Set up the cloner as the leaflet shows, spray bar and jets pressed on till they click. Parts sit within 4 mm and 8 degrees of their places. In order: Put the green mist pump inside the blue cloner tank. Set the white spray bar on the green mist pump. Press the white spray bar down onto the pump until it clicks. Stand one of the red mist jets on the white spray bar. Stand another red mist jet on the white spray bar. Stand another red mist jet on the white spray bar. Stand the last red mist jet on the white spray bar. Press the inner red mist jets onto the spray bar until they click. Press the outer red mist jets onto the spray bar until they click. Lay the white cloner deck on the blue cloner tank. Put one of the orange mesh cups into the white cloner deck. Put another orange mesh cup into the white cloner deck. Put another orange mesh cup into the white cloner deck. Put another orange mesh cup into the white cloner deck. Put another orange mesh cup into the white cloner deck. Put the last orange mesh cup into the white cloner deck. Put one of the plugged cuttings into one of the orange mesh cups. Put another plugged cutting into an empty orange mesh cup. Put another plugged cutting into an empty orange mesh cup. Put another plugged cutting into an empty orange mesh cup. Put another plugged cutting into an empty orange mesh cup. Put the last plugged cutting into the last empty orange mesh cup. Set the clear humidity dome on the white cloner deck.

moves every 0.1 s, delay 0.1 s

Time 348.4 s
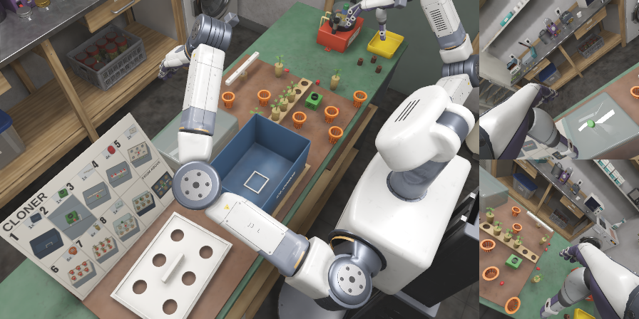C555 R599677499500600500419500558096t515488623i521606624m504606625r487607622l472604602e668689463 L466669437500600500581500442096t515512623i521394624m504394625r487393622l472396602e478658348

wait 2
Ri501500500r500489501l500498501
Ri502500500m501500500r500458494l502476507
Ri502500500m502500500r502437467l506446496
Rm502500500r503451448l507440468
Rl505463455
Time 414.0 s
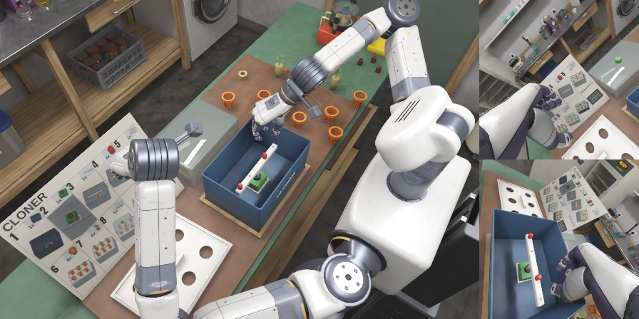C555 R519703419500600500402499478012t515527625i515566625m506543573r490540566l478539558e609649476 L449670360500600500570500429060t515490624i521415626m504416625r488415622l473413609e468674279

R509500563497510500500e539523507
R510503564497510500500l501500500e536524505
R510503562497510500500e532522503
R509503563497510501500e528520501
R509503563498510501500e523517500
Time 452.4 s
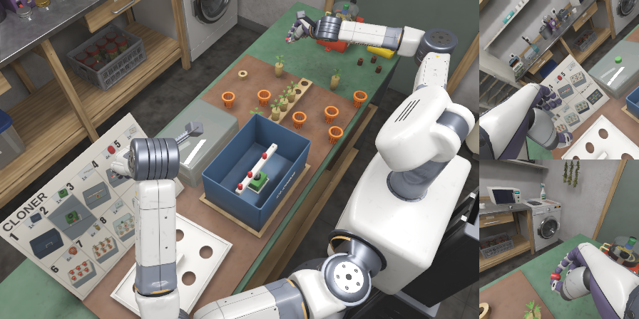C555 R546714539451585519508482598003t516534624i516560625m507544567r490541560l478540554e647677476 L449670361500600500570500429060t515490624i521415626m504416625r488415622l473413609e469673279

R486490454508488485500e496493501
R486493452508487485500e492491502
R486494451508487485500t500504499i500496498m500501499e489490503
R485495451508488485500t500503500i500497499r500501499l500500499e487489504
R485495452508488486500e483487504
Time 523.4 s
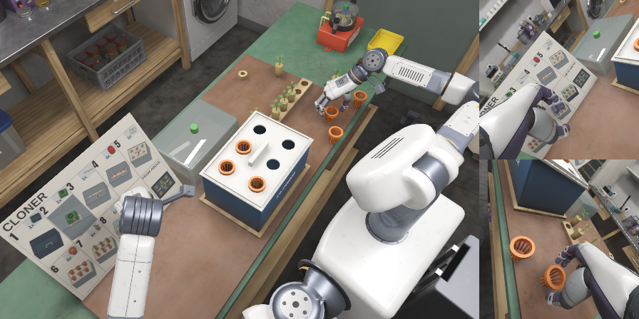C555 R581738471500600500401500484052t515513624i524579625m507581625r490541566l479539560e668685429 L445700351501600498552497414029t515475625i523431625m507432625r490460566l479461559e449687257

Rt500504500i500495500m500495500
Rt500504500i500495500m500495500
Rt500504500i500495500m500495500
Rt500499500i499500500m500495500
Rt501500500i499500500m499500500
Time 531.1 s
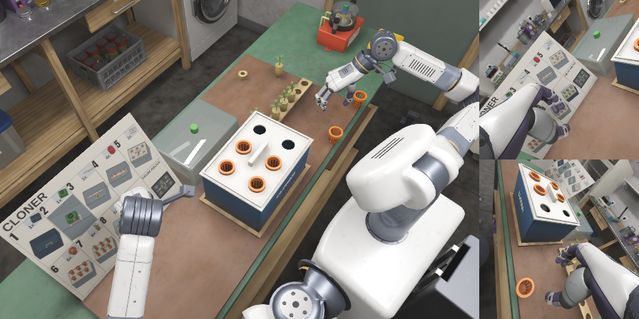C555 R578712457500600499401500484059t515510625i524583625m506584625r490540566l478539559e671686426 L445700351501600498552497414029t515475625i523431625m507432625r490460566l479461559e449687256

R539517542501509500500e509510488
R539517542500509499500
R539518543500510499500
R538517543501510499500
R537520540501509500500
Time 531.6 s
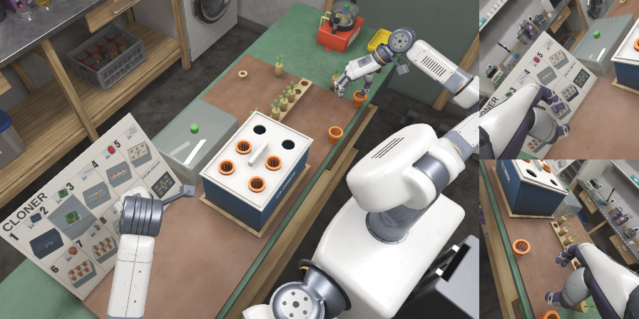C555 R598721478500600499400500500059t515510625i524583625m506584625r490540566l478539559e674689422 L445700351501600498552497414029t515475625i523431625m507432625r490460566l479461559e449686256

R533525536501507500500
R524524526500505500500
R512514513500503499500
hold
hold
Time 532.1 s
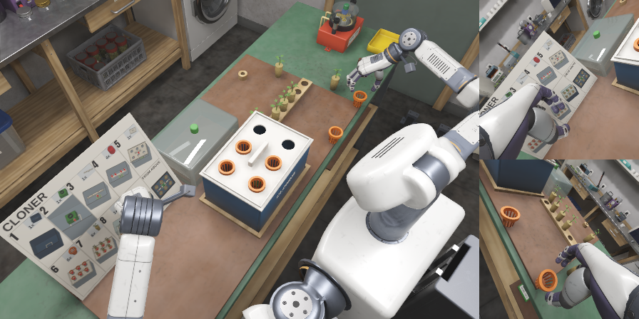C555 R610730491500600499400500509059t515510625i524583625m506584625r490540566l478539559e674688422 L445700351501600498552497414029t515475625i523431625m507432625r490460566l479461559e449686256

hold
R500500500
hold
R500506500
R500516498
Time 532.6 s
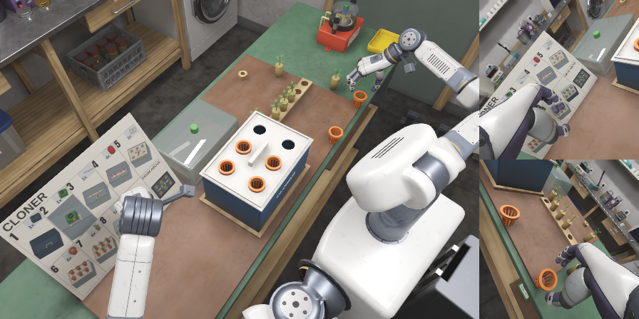C555 R610730491500600500400500509059t515510625i524583625m506584625r490540566l478539559e674688422 L445700351501600498552497414029t515475625i523431625m507432625r490460566l479461559e449686256

R500522498e502506496
R500519499e501505498
R500512500
hold
hold
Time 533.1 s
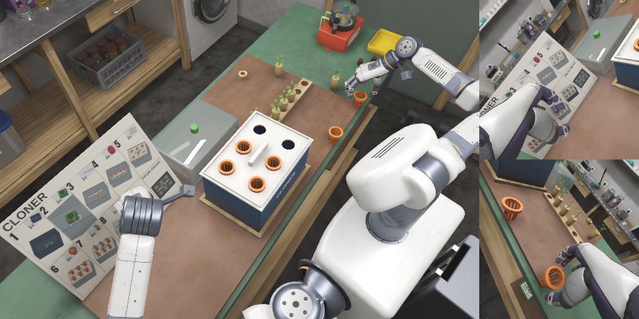C555 R610738490500600500400501509059t515510625i524583625m506584625r490540566l478539559e674690421 L445700351501600498552497414029t515475625i523431625m507432625r490460566l479461559e449686257

hold
Rt500504500i500495500m500495500
hold
Rt500504500i500495500m500495500
Rt500504500i500495500m500495500
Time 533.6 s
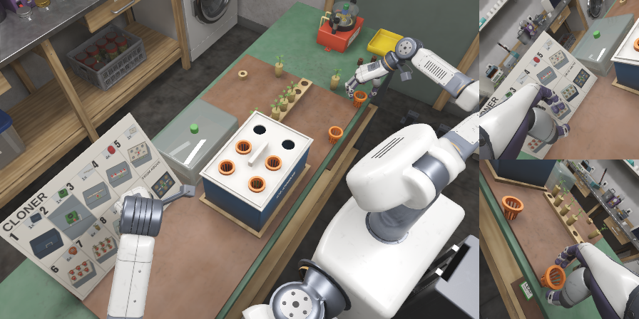C555 R610738490500600500400501509051t515513625i524579625m506579625r490540566l478539559e674690421 L445700351501600498552497414029t515475625i523431625m507432625r490460566l479461559e449686257

Rt500504500i500495500m500495500
Rt500504500i500495500m500495500
Rt500504500i500495500m500495500
Rt500501500i500500501m500499500
Rt500506499i500499500m500498499l501500499
Rt501510498i499497499m500497498r500500497l501500497
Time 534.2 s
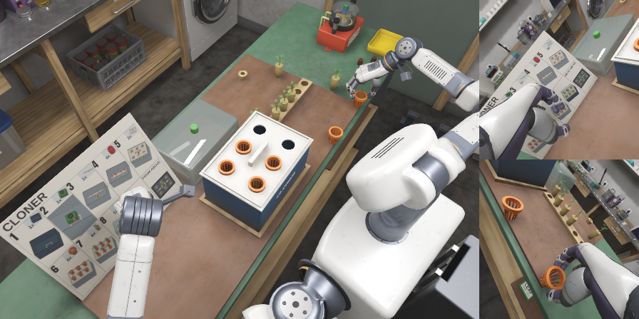C555 R610738490500600500400500509044t515516625i524574626m506574626r490540566l478539559e674690421 L445700351501600498552497414029t515475625i523431625m507432625r490460566l479461559e449686256

R500497500m500496499
R500482500t500509499i499494499m500494499r500500497l501500497
R497466499i500494499r500500497l501501498
R488457493l501500498
R476458485r500500497l500500498
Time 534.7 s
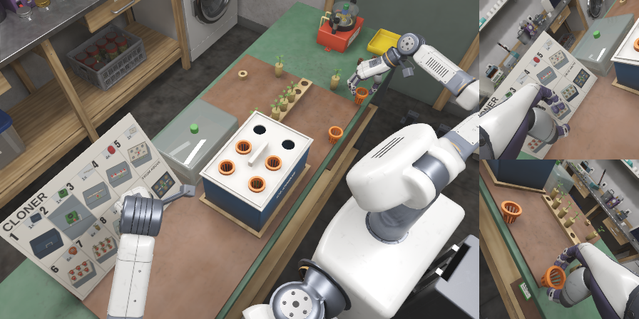C555 R609729490500600500400500509041t515517624i524573625m506573625r490540561l479540555e674689422 L445700351501600498552497414029t515475625i523431625m507432625r490460566l479461559e449686256

R463466476
R455475471t501510499i499496500m500496499r500501497l500500498
R451480469
R451481468
R450480468r499501499l500501499
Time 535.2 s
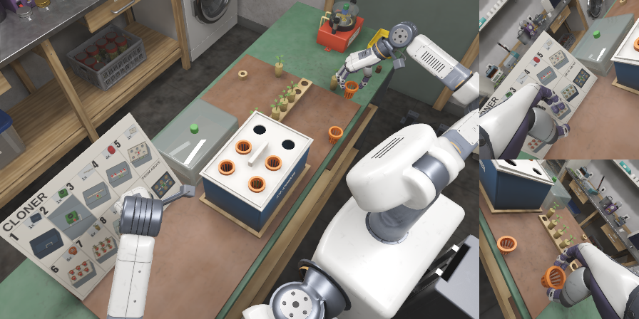C555 R590715478501600500400501510041t515517624i524573626m506573625r490540558l479540552e671686426 L445700351501600498552497414029t515475625i523431625m507432625r490460566l479461559e449686257

R450481468
R450481468
R450481468i500495499r500502499l500501499
R450481468
R451481468
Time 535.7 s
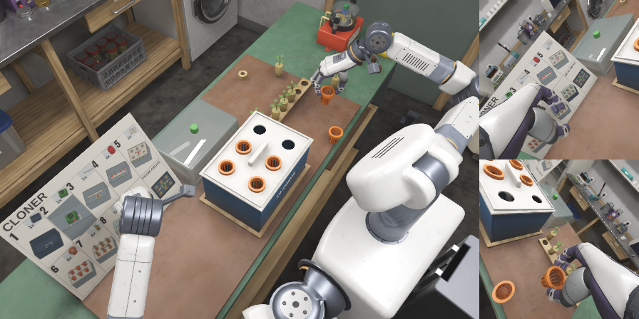C555 R565705462501600500400501509041t515517624i524573626m506573625r490542556l478541551e661680436 L445700351501600498552497414029t515475625i523431625m507432625r490460566l479461559e449686257

R451481467e467478522
R451480468e464475521
R451480468e460471519
R450481468
R451481469
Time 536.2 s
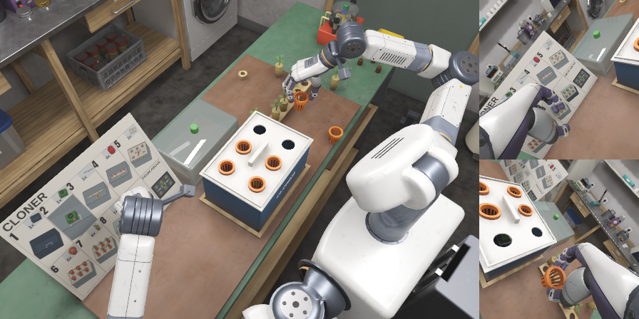C555 R541696447501600500400501509041t515517624i524573626m507573625r490543556l478541551e642668446 L445700351501600498552497414029t515475625i523431625m507432625r490460566l479461559e449687257

R450481468
R450483468
R453488470e451474504
R467510478
R482529488
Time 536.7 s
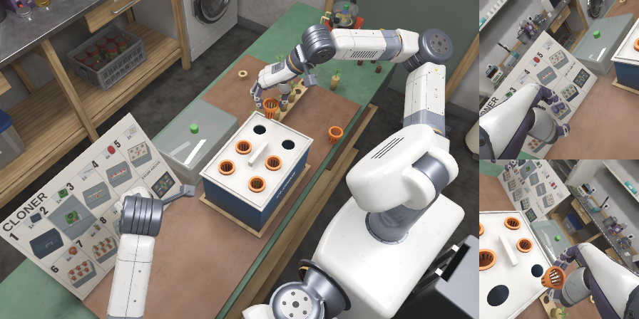C555 R518689432501600500400501509041t515517624i524573626m507573625r490543556l478541551e619656450 L445700351501600498552497414029t515475625i523431625m507432625r490460566l479461559e449687257

R495529496
hold
R501502501
hold
hold
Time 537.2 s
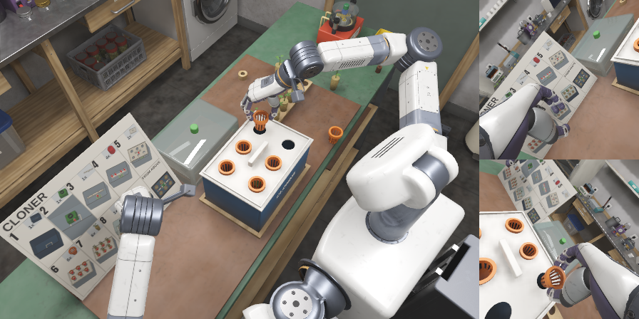C555 R515697430500600500400500510041t515517624i524573626m507573625r490543556l478541551e618659451 L445700351501600498552497414029t515475625i523431625m507432625r490460566l479461559e449687257

R500508499
R499517499
R499524499
R499525499
R500521500e501504501
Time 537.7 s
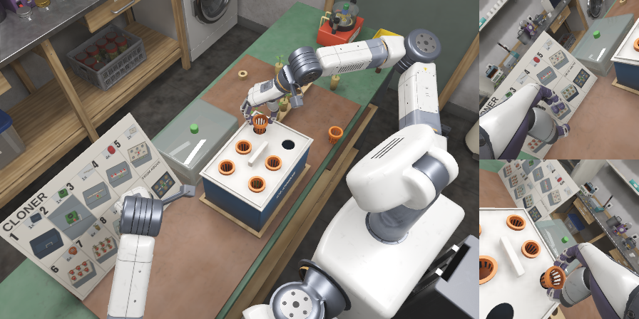C555 R515704430501600500400501509041t515517624i524573626m507573625r490543556l478541551e618662452 L445700351501600498552497414029t515475625i523431625m507432625r490460566l479461559e449687257

R500515500e501503501
R501507500
hold
R500500500
hold
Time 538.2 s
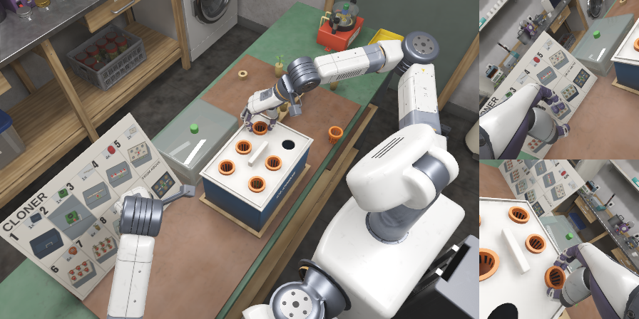C555 R515709430500600500400500510041t515517624i524573626m507573625r490543556l478541551e618663452 L445700351501600498552497414029t515475625i523431625m507432625r490460566l479461559e449686256

hold
Rt501505500i499498500m500498500
Rt500501500i500500501m500499500
Rt500498500i500502500m500502500
Rt500496500i500504500m500504500
Rt500491499i500512499m500510499r500499502l500499501
Rt500493500i500512499m500509500r500499504l501497503
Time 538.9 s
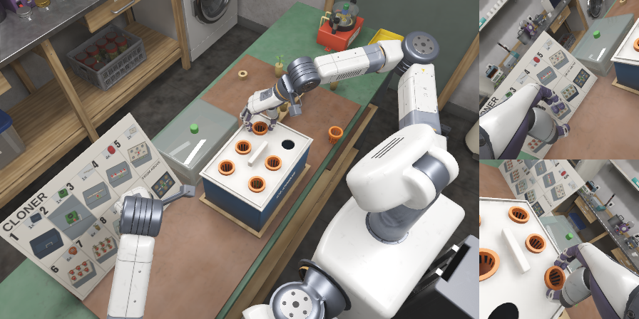C555 R515709430500600500400500509051t515512625i524578626m507579625r490542557l478541551e618663452 L445700351501600498552497414029t515475625i523431625m507432625r490460566l479461559e449686256

Rt500497500i500509499m500505500l501498505
Rt500501500i500501500r500499506
R500490500i500498500l500500502
R500472500r500499505l500500502
R509464503500499500500r500500502
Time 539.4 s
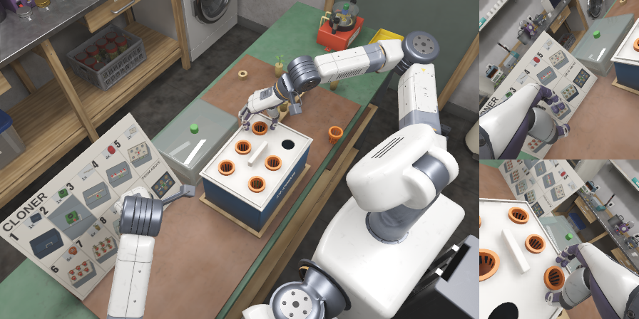C555 R515706430500600500400500509060t515509624i524585625m507583625r490541564l478539556e618662452 L445700351501600498552497414029t515475625i523431625m507432625r490460566l479461559e449686256

R525473507500497500500r500500502l501500502
R541490512500495500500
R550503515500495500500l500500502e552517490
R554510516500494500500
R553512515500494500500l500500501
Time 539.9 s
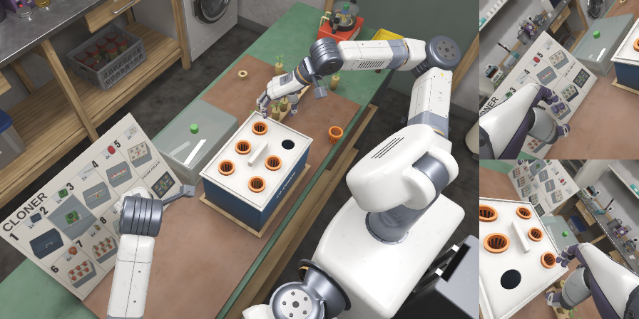C555 R531699434500600500400500503059t515510624i524584625m507583625r490541566l479539559e632664449 L445700351501600498552497414029t515475625i523431625m507432625r490460566l479461559e449687256

R552513515500494500500
R552513516500494499500
R552513516499494499500
R553513516499494499500
R553514516500494500500
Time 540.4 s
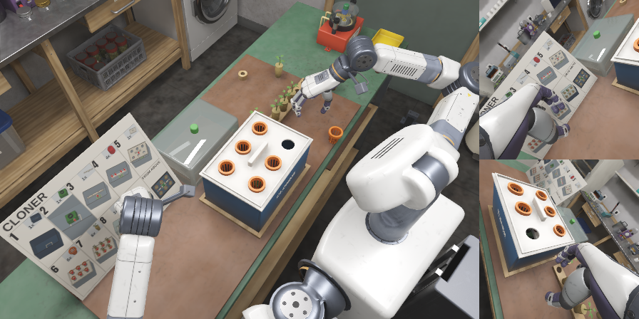C555 R559706442500600500400500492059t515510624i524584625m507583625r490541566l479539559e661680436 L445700351501600498552497414029t515475625i523431625m507432625r490460566l479461559e449687257

R551515515500494500500
R547521514500494499500
R540532512500495499500e524519471
R527542508
R513550504
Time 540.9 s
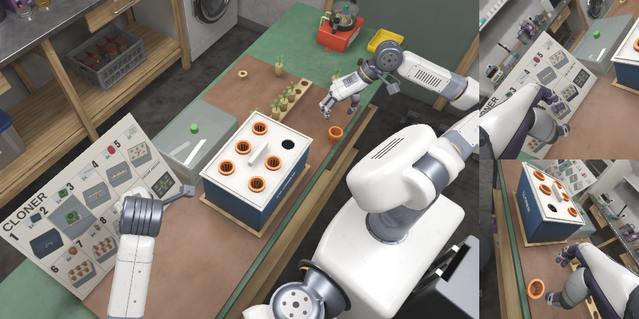C555 R580718448500600500401500484059t515510624i524584625m507583625r490541566l479539559e674689421 L445700351501600498552497414029t515475625i523431625m507432625r490460566l479461559e449687257

R504543501
R500525500
hold
hold
hold
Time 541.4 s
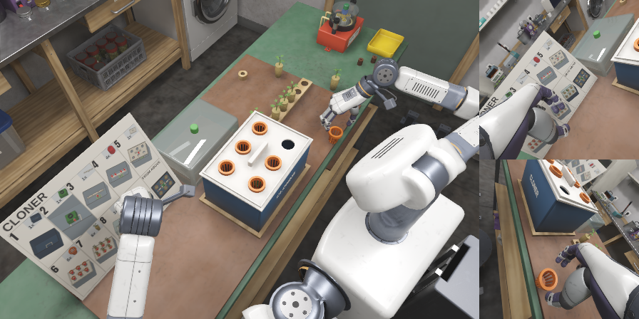C555 R581730448500600500401500484059t515510624i524584625m507583625r490541566l479539559e676690419 L445700351501600498552497414029t515475625i523431625m507432625r490460566l479461559e449687257

hold
R500510499
R500520498
R500522498
R500516499
R500508500
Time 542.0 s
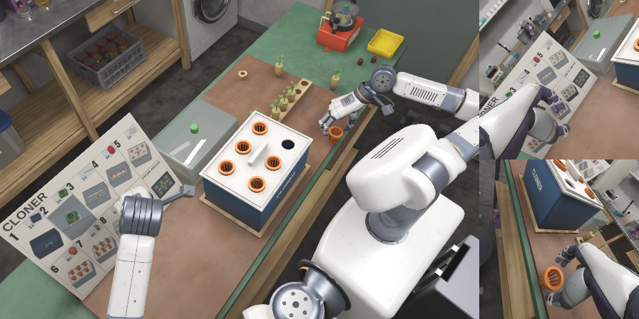C555 R581737448500600500401500484059t515510624i524584625m507583625r490541566l479539559e677689418 L445700351501600498552497414029t515475625i523431625m507432625r490460566l479461559e449687257

hold
hold
R500500500t500505500i500494500m500495500
hold
Rt500505500i500494500m500495500
Rt500504500i500495500m500495500
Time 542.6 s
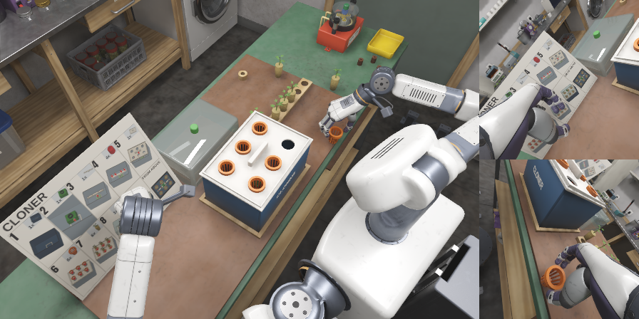C555 R581737448500600500401500484049t515514624i524578625m507579625r490541566l479539559e677689418 L445700351501600498552497414029t515475625i523431625m507432625r490460566l479461559e449687257

Rt500504500i500495500m500495500
Rt500504500i500496500m500495500
Rt500499500i500496500m500499500
Rt500504499i500499500m500499499r500500499
Rt500509499i499498500m500497499r500500497l500501498
Rt501510499m500496499l501500497
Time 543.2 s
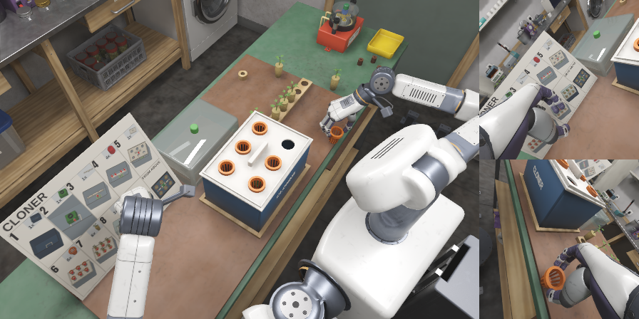C555 R581737448500600500401500484043t515516624i524574625m507575625r490541566l479539559e677689418 L445700351501600498552497414029t515475625i523431625m507432625r490460566l479461559e449687257

R500497500t501509499i499496499m500495499r500500497l501501497
R500483500i500495499m500494499r500500497l501501498e498505501
R499466500r500500497l501500498
R497452499500499500500r500500497l500500498
R494446496
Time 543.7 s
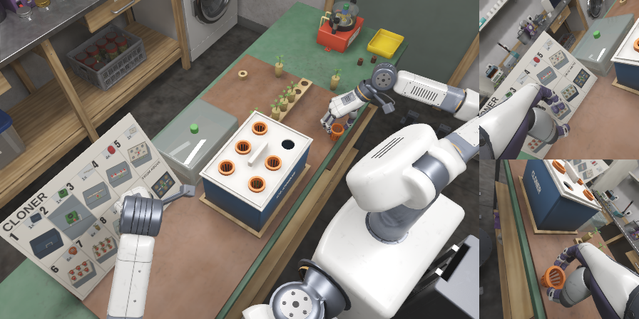C555 R581729448500600500401500484041t515518624i524574625m507574625r490540561l479540555e676690419 L445700351501600498552497414029t515475625i523431625m507432625r490460566l479461559e449686256

R484448489500499500500r500501497l500500498
R474454481500499500500
R466460475500498500500t500509499r500501498l500501498
R462464473500498500500
R459466471500497500500r499501498
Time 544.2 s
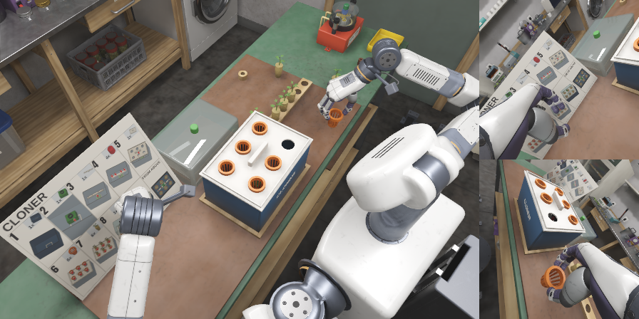C555 R570706441500600500402500482041t515518624i524574625m507574625r490541557l479541552e666683431 L445700351501600498552497414029t515475625i523431625m507432625r490460566l479461559e449686257

R459467470
R460467471499498500500r499501499l500501499
R460468471499498500500e458468524
R459468471499497500500e457464520
R460471471
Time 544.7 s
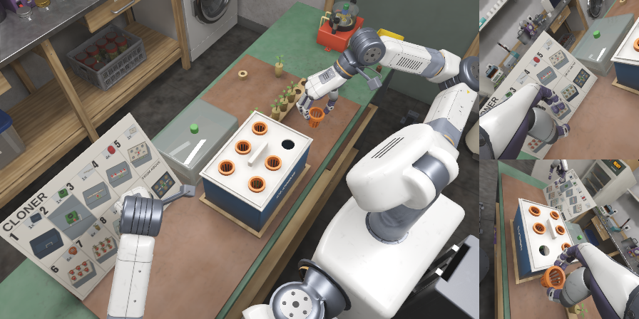C555 R550690426501600500403501478041t515518624i524574625m507574625r489542556l478542551e647668444 L445700351501600498552497414029t515475625i523431625m507432625r490460566l479461559e449687257

R463487473500498501500
R468506476500498501500
R481529486
R493539495
R500531500
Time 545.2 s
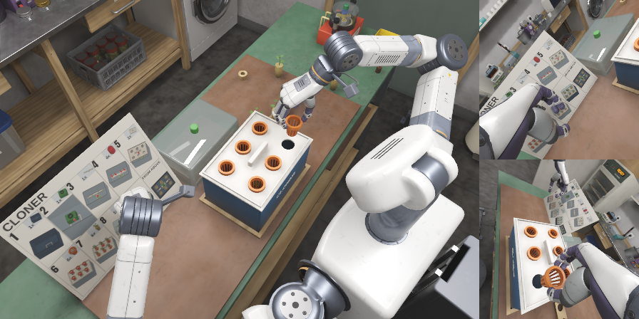C555 R535691416501600500403501475041t515518624i524574625m507574625r489543556l478542551e634663448 L445700351501600498552497414029t515475625i523431625m507432625r490460566l479461559e449687257

R501514500
hold
hold
hold
R499508500
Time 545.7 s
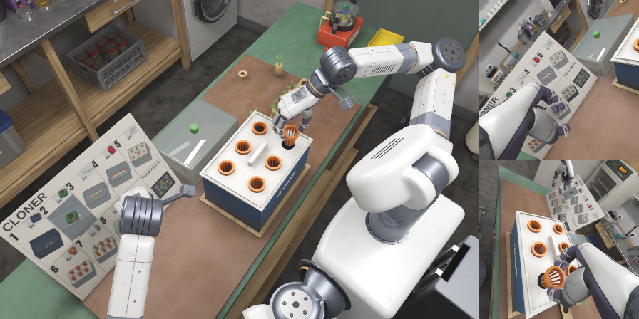C555 R535697416500600500403500475041t515518624i524574625m507574625r489543556l478542551e635665448 L445700351501600498552497414029t515475625i523431625m507432625r490460566l479461559e449687257

R498516499e500501500
R498523499
R499524499
R500522500
R501516500
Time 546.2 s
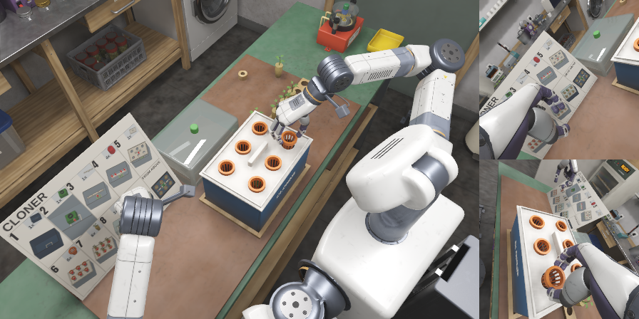C555 R535706415500600500403500475041t515518624i524574625m507574625r489543556l478542551e635667449 L445700351501600498552497414029t515475625i523431625m507432625r490460566l479461559e449687257

R501508500
hold
hold
R499500500
hold
Rt500504500i500498500m500498500
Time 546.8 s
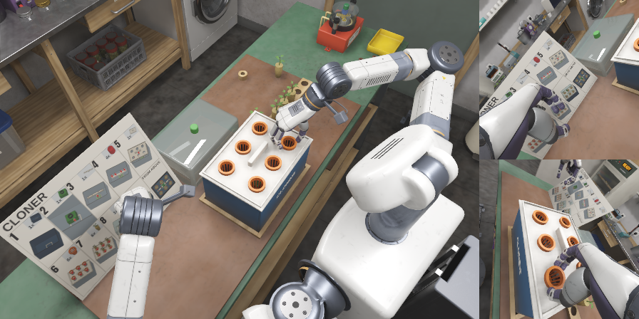C555 R535709415500600500403500475041t515518624i524574625m507574625r489543556l478542551e635668449 L445700351501600498552497414029t515475625i523431625m507432625r490460566l479461559e449687257

Rt499500500i500499500m500499500
Rt500498500i500502500m500502500
Rt500496500i500504500m500504500
Rt500492500i500510500m500510500r500499502l500499501
Rt500494500i500508500r501497503l500500503
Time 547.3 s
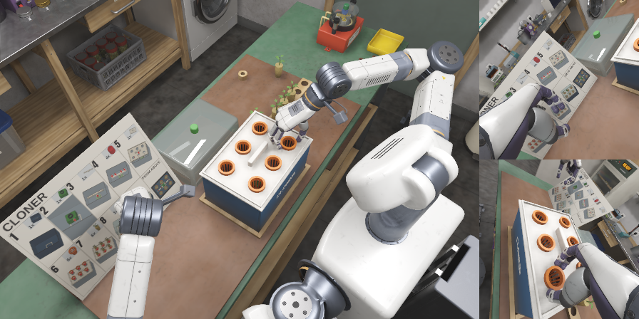C555 R535709415500600500403500475048t515514624i524577625m507577626r489542556l478542551e635668449 L445700351501600498552497414029t515475625i523431625m507432625r490460566l479461559e449687257

Rt500497500r500498506l500499503
Rm500501500r500499504l501498506
R500489500r500500503
R500470500r500500502l500500503
R495463510499501500500i499500500r500500502l500500502
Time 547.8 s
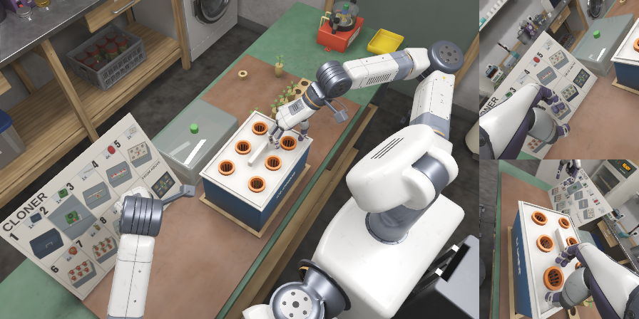C555 R535706415500600500403500475059t515509624i524584625m507584626r490540562l478539558e635668449 L445700351501600498552497414029t515475625i523431625m507432625r490460566l479461559e449687257

R488472527497502499500r500500502
R480489544496502499500r500500502e488498504
R477502552495502498500r500500502e484500505
R475508555494503499500e481502506
R475510554494503499500
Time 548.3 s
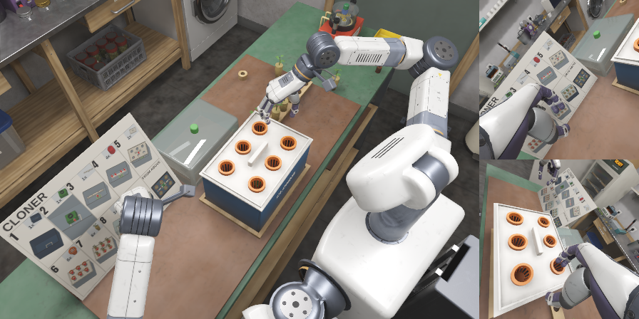C555 R526698435502600493402500478059t515509625i523584625m507584626r490540566l478539559e629665451 L445700351501600498552497414029t515475625i523431625m507432625r490460566l479461559e449687257

R476510553495503499500l501500500
R476512554496503499500
R477518550496503499500
R480528544496502499500e474510505
R487540530497502499500e482514504
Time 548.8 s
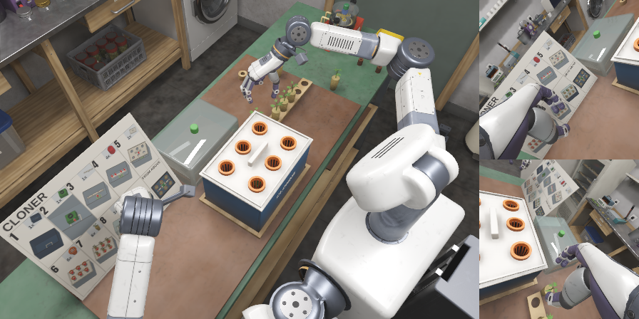C555 R515706459503599484402500482059t515509625i523584625m507584626r490540566l479539559e615670454 L445700351501600498552497414029t515475625i523431625m507432625r490460566l479461559e449686256

R494550515e493518503
R499545504e500517502
R500526500e501509501
hold
hold
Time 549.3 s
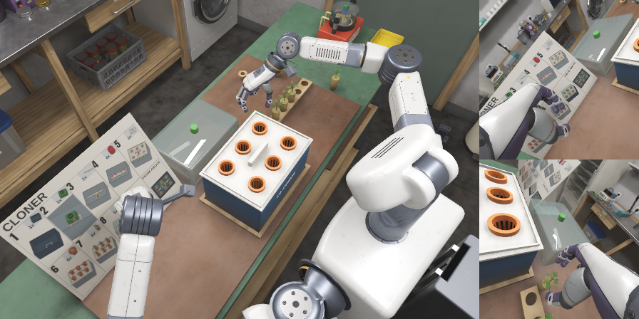C555 R514722463503598483401501483059t515509625i523584625m507584626r490540566l479539559e613675455 L445700351501600498552497414029t515475625i523431625m507432625r490460566l479461559e449687257

hold
hold
hold
R501518500t500505500i500495500m500495500
R501536499
R501541499t500505500i500495500m500495500
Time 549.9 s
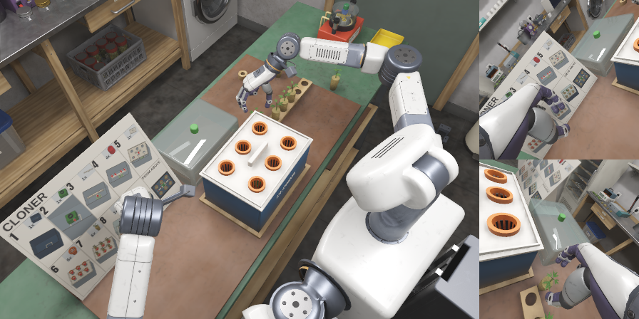C555 R514726462504598483401501483054t515512625i523581625m507581626r490540566l479539559e614678455 L445700351501600498552497414029t515475625i523431625m507432625r490460566l479461559e449687257

R500530500t500501500i500499500m500499500
R500516500t500505499i500497500m500497499r500501499l500500499
R500507499t500502500i500499500m500499500r500501500l500499500
Rt500503500i500498500m500497500
Rt500499500i501500500m499500500r500500501l500500501
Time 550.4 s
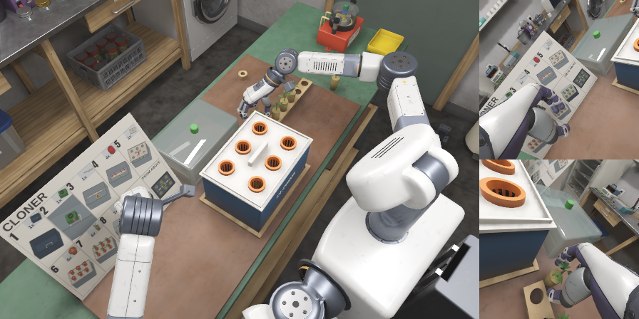C555 R514737462503598483401500483045t515517624i523577625m507577625r490541565l479539559e614682455 L445700351501600498552497414029t515475625i523431625m507432625r490460566l479461559e449686257

Rm500501500
Rt500504500i500495500m500495500
Rm500495500
Ri500495500m500495500
Rt500504500i500495500m500495500
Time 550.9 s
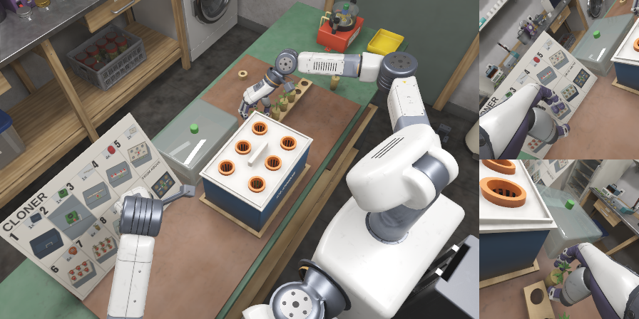C555 R514737462503598483401501483036t515521624i524572625m506572625r490541566l479539560e614682455 L445700351501600498552497414029t515475625i523431625m507432625r490460566l479461559e449686257

Rt500504500i500495500m500495500
Rt500504500i500495500m500495500
Rt500504500i500495500m500495500
Rt500504500i500495500m500495500
Rt499500500i500495500m500494500
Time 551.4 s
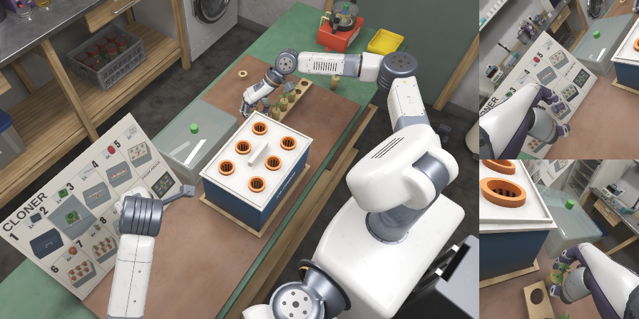C555 R514737462503598483401501484024t515525625i524565626m506565626r490541566l479539560e614682455 L445700351501600498552497414029t515475625i523431625m507432625r490460566l479461559e449686257

Rt500503499i500499499m500499499
Rt500507498i499499499m500498498r500500497l500500498
Rt501508498l501500497
R500491500i499497500m500497499r500500497e499494500
R500474500r500500497l501500497e502486499
